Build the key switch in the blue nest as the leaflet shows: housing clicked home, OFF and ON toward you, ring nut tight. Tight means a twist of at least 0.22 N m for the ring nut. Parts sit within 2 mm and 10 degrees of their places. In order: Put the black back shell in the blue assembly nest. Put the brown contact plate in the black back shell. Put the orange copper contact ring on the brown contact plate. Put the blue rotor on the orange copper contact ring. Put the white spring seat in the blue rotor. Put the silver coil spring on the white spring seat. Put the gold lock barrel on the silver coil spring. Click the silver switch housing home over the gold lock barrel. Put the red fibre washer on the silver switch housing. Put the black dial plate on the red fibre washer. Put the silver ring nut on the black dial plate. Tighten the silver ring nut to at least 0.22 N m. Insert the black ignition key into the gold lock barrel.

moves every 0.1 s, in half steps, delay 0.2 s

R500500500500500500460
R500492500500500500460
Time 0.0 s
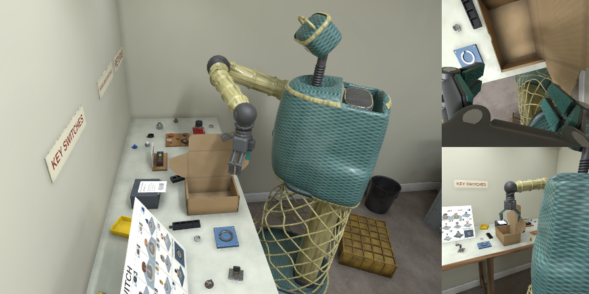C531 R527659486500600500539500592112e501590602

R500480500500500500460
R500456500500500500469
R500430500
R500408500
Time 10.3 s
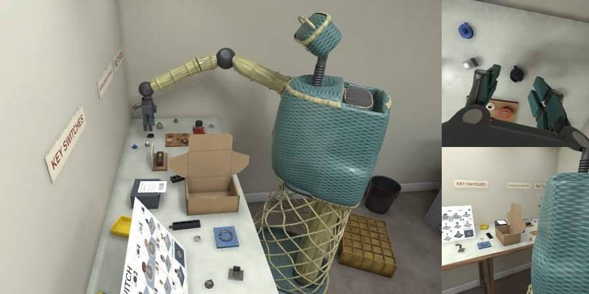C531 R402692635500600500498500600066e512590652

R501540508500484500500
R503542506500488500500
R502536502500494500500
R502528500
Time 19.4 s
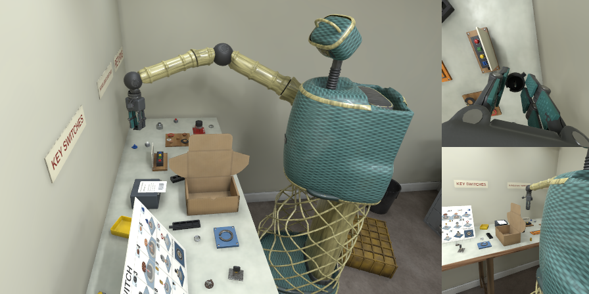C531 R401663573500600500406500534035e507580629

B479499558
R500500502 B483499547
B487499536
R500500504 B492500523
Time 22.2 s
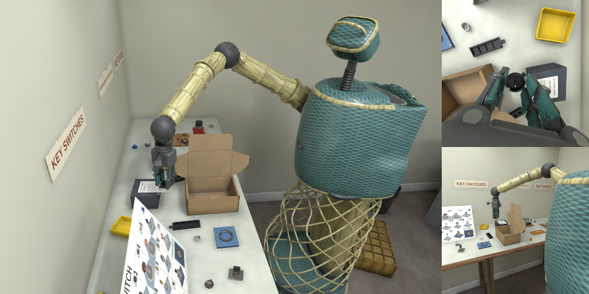C531 R459671468499600500410499544035e511565565

R619500437500522500500e539462449
R617500435500522500500e541464446
R617500437500522498500
R616504439500522498500
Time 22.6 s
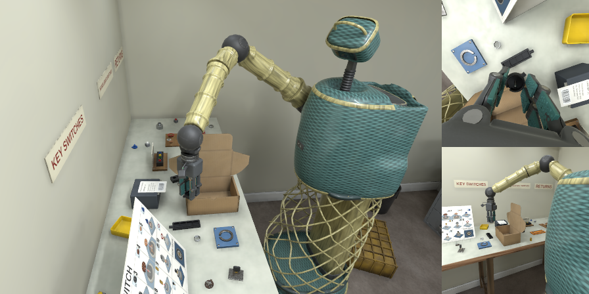C531 R481671456499600500418499557035e518558557

R610520440498520498500
R599542447498518500500e536498435
R574570459500516500500
R551590473500514498500
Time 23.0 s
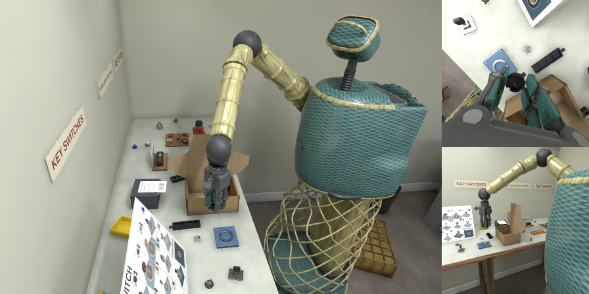C531 R505674443500600500428500569035e529552542

R528588485498512498500e494542457
R513576493498510500500e474550481
R504554498e468546497
R500532500e476532504
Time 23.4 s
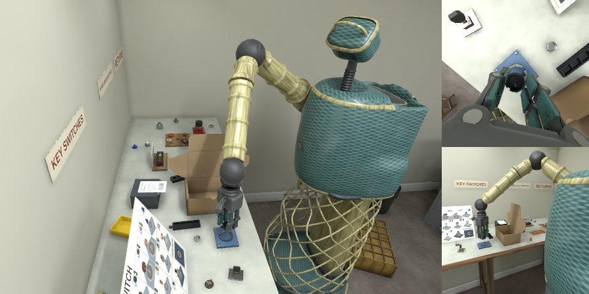C531 R515693437500600500436500577035e530561529

R500512500e488514503
Re496504502
hold
hold
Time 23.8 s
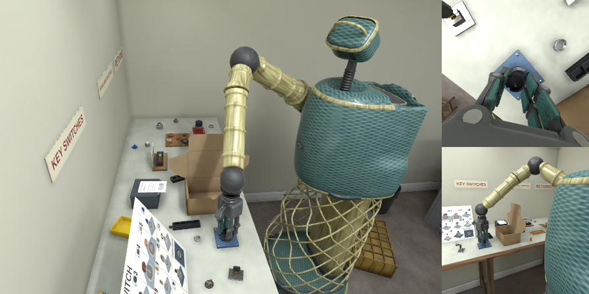C531 R515698437500600500436500577035e526565530

hold
R498502502500502500500
R495504506
R495504506500502500500
R495504506
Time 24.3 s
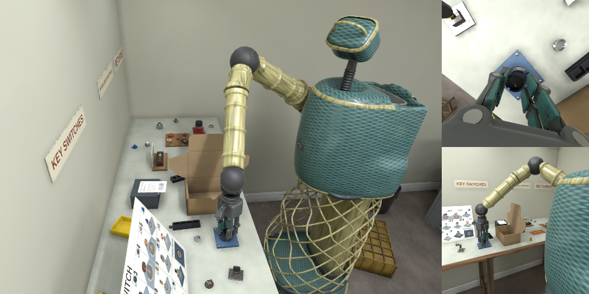C531 R515698437500600500437500577035e526565530

R498508504
R500512502
R502514500
R502512498
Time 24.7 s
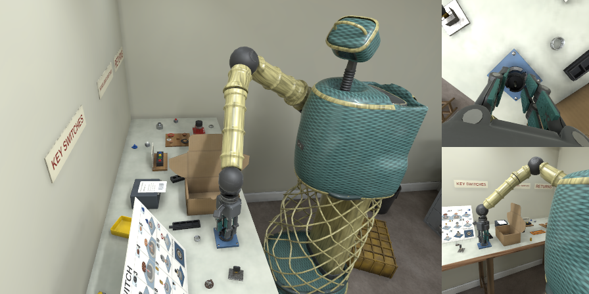C531 R514700439500600500437500578035e526566530

R500510498
R500508500
R500508502
R500510500
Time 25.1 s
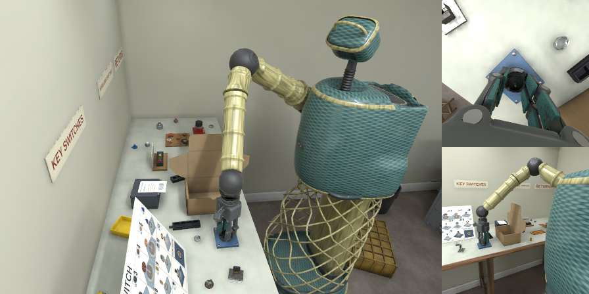C531 R514702438500600500437500578035e526567529

hold
hold
R500506500500502500510
R500506500500502500509
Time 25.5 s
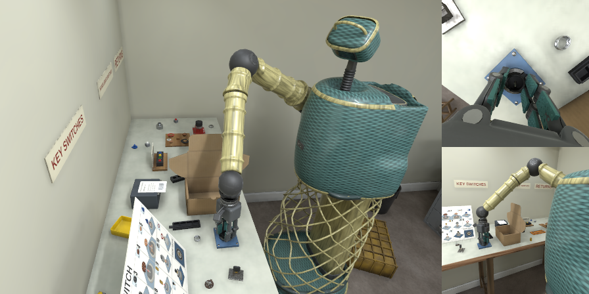C531 R514703438500600500437500578035e526567529

hold
hold
hold
hold
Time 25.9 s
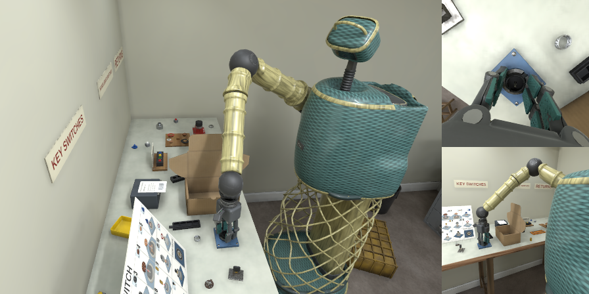C531 R514703438500600500438500578044e526567528

R500488500
R500470500500498500513
R500442500e504472522
R500418500e507460533
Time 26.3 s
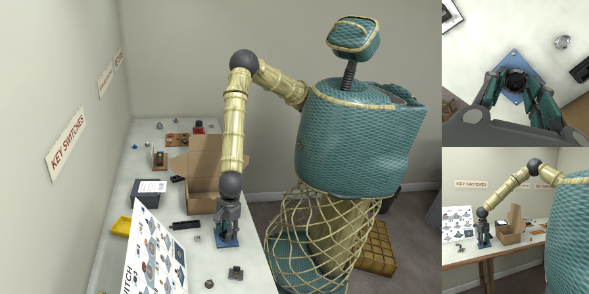C531 R514702438500600500438500578044e526566529

R500392500500498500500e512448539
R500376500e516442544
R500368500500496500500e520442544
R500366500500496500500e522446542
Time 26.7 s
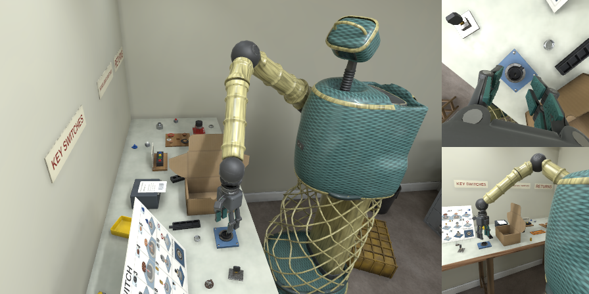C531 R514682438500600500436500577057e529555537

R502366500502496498500e522452540
R500366502502496498500e520454538
R497368508500496500500e520456540
R492370517500496500500e520458546
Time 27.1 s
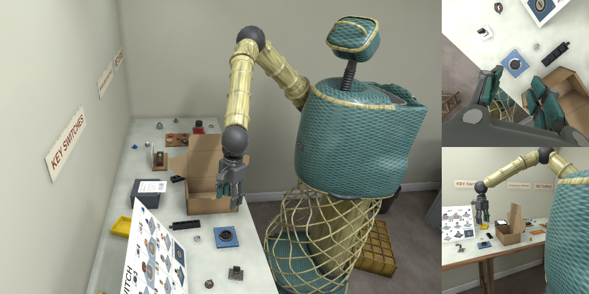C531 R514653438500600500434500575057e534544546

R488382539500496500500e517460558
R480400562500494500500e509462573
R472428588e501470591
R465456609502496498500e494478602
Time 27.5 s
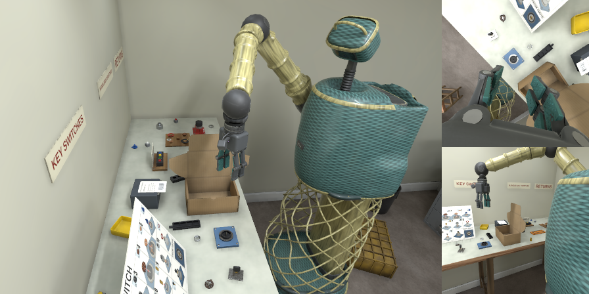C531 R513630443499600500432500574057e537537555

R460482621502496498500e490488610
R458494627502496500500e489494615
R458500629502494500500
R460500629
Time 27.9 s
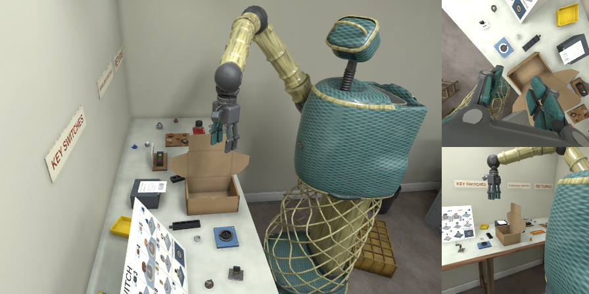C531 R506619465500600500430500571057e536531577

R460502629500496498500e499508616
R460502629500494498500e499516618
R457502631502494500500e503518615
R460500629502496500500e510520609
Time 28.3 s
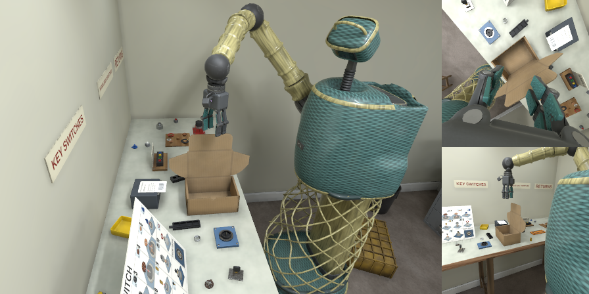C531 R497619495500600499427501568057e536532609

R460500627502496500500e514522608
R460500629502494500500e516526604
R457502631502494500500e518530602
R460502629502496500500e521534598
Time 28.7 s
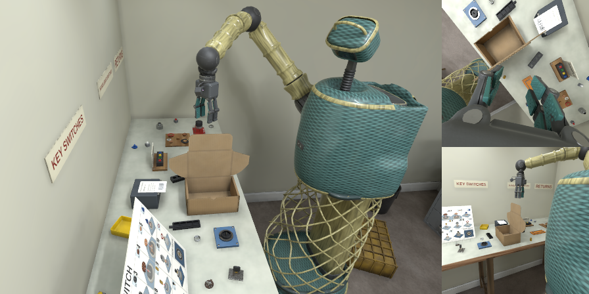C531 R488618523500600499424500565057e538537633

R460502629502496500500e525536595
R460500629502494500500e528538589
R458500629502494500500e528540585
R458500629502496500500e526542581
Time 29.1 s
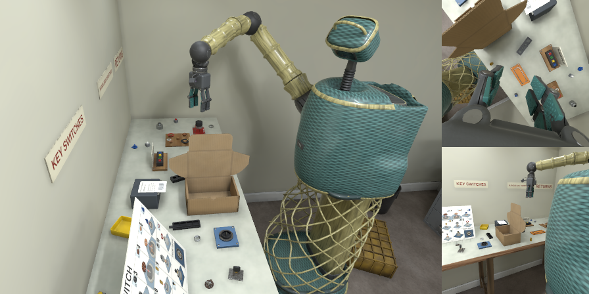C531 R481619547500600499422501563057e542543649

R458500629502496500500e527542575
R460500629502496500500e530542569
R460500627502496500500e528542563
R460500629502494500500e527542559
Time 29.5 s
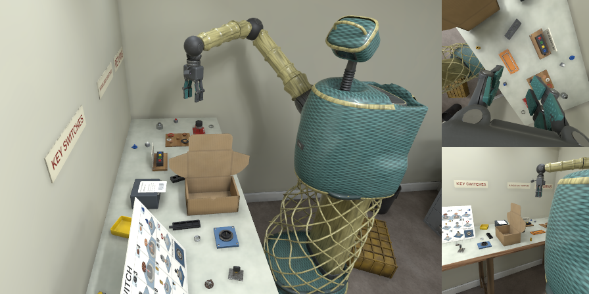C531 R471619578500600499419501559057e550555671

R458500629e525542553
R458502629502496500500e524542546
R460508627504496500500e520540542
R460516623504496502500e516540538
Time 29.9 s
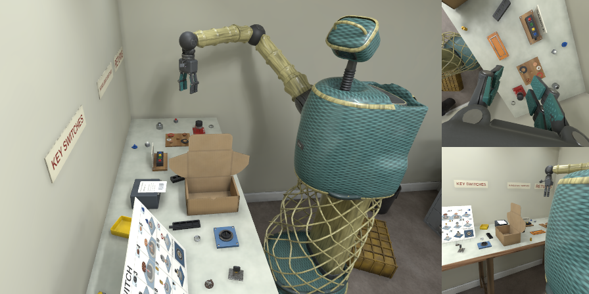C531 R462619606500600499417501556057e556565683

R466542607502496502500e513542533
R472572588502496500500e507546531
R478600562502496500500e500548526
R484622539502496500500e496550522
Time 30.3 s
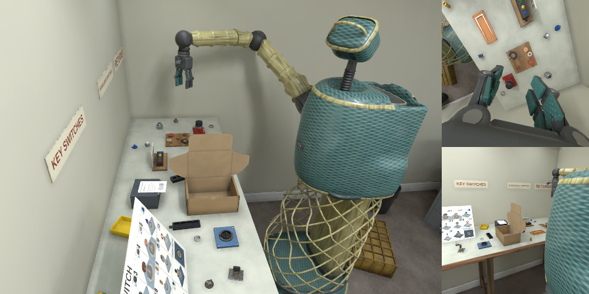C531 R455625631500600499416501554057e559574691

R494632520502496500500e492548517
R497632506502496502500e489544513
R500632500502494502500e487540509
R500632498e484538504
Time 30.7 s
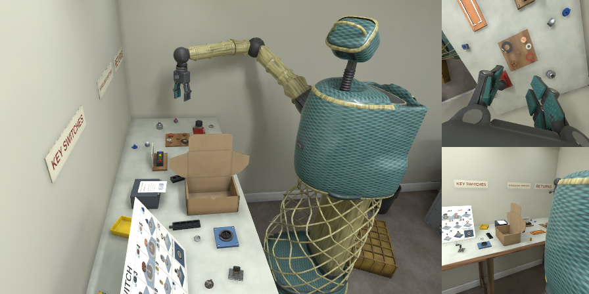C531 R452648638501600500414501551057e557582694

R502630498500496500500e480536500
R500624498e478534498
R500604498500498502500
R500582498500498502500
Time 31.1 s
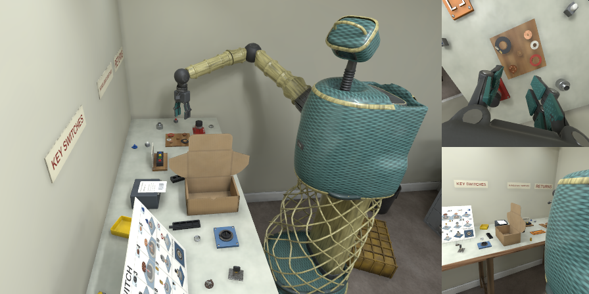C531 R452680638501600500412500548057e552592695

R502554498
R502532498
R500512498
hold
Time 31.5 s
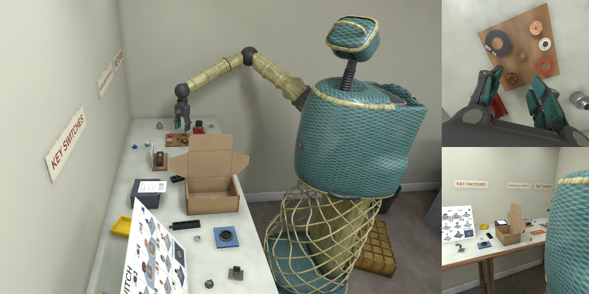C531 R452695638500600500412500547057e549594694

hold
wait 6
R504504500500498500483
R508512503
R512522503500498500500
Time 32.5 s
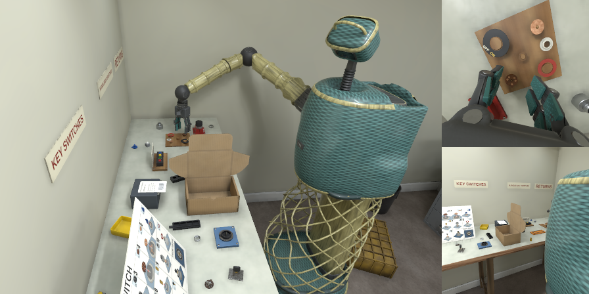C531 R452697638500600500412500547057e549595694

R514526505500498500500e505516509
R510522503e503514506
R504516500e500508502
hold
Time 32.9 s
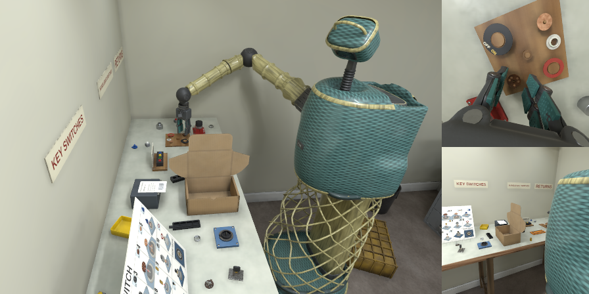C531 R454702639500600500411500546040e550598695

hold
R500498498500500500484
hold
hold
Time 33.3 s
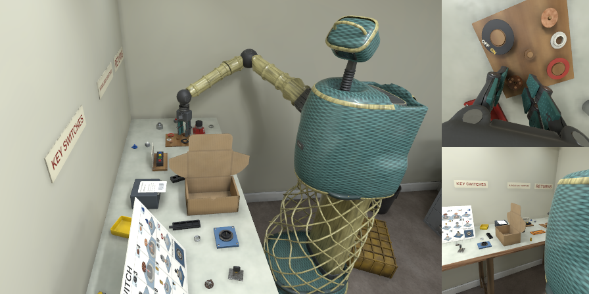C531 R454703639500600500411500546040e550598695

hold
hold
R502500498500500500496
hold
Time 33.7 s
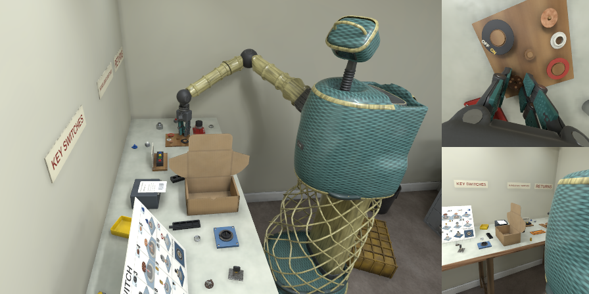C531 R454703639500600500411500546027e550598695

hold
hold
R500486500
R500470498
R501442494
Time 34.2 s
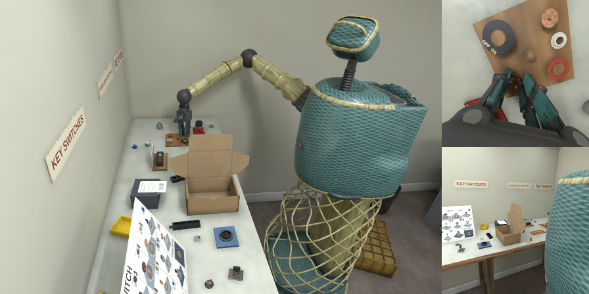C531 R455703639500600500411500546026e550598695

R499416488e516478504
R497396472e508472497
R494392453
R490410433
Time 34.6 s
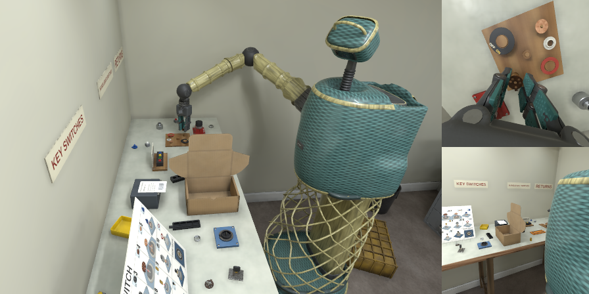C531 R454689638500600500411500546026e553593696

R488438418
R486466414500502500500e458466454
R486486412500506500500e454474451
R486498398498512500500e447472441
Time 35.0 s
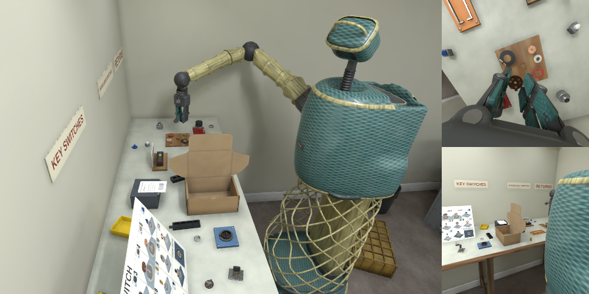C531 R452673625500600500411500546026e549585690

R481498382498514500500e439468426
R480498370500516500500e434470415
R481498366500518502500e436472412
R482500370500518502500e439474406
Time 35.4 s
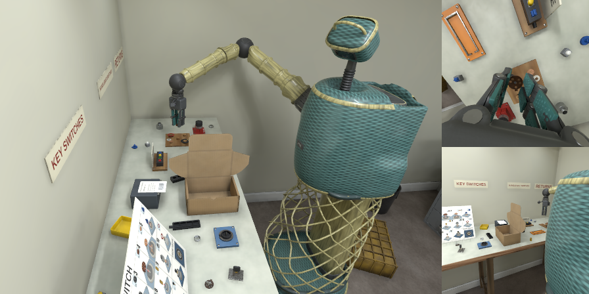C531 R448671601500600500415500553026e534577672

R480500370498518502500e443478404
R480500370498520500500e445484400
R480500368498520500500e448488397
R480498368500520502500e452490393
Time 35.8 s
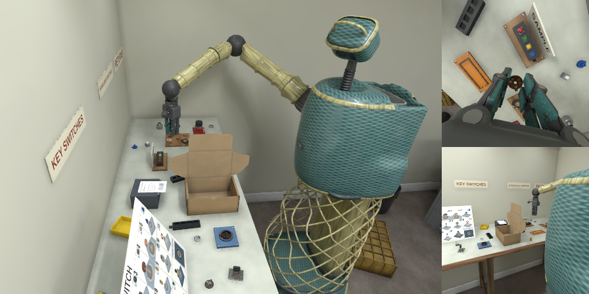C531 R444671576500600501422499563026e524573656

R480498370500520502500e456494391
R480498370498522502500e460498390
R480500370498522500500e464502388
R480500370498522500500e469506385
